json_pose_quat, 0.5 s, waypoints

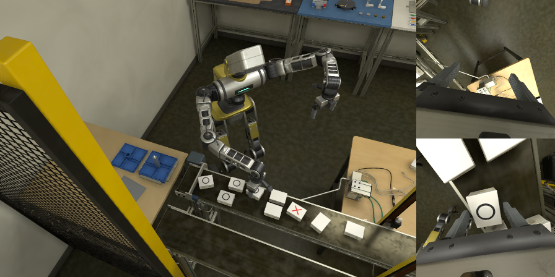R 585 -196 41, 0 -1 -100, 48 -88 0, 76. L 449 280 257, 0 0 -100, 0 100 0, 110. Base. Camera 1164 -621 1456, -57 20 -80, 43 90 -8
{"right": {"position": [0.585, -0.196, 0.041], "rotation": [0.002, 0.969, 0.247, -0.002], "gripper": 0.076}, "left": {"position": [0.449, 0.280, 0.257], "rotation": [0.001, 0.000, 1.000, 0.000], "gripper": 0.110}, "base": [0.000, 0.000, 0.000]}

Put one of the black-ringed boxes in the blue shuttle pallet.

{"right": {"position": [0.585, -0.196, 0.034], "rotation": [0.002, 0.969, 0.247, -0.001], "gripper": 0.050}}
